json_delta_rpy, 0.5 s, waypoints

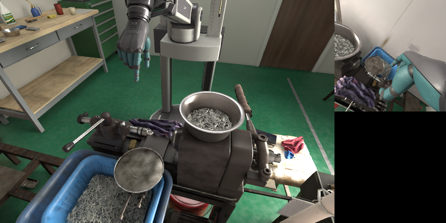R 670 -9 388, -1 1 -100, 100 1 -1, 45, tips 15 4 121, 15 90 121, 7 36 87, -9 32 78, -18 33 71. Camera 1112 196 641, -73 -21 -66, -26 96 -1

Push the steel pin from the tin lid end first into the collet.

{"arm": {"position": {"x": 83.8, "y": 8.6, "z": -75.6}, "rotation": {"roll": 0.7, "pitch": -0.3, "yaw": 0.6}, "grip": 0.18, "thumb": {"thumb_x": 2.5, "thumb_y": 20.2, "thumb_z": -16.8}, "index": {"index_x": 2.4, "index_y": -20.1, "index_z": -15.5}, "middle": {"middle_x": 0.0, "middle_y": -0.1, "middle_z": -0.1}, "ring": {"ring_x": -0.6, "ring_y": -0.7, "ring_z": -0.1}, "little": {"little_x": 0.5, "little_y": -0.1, "little_z": 1.2}}}
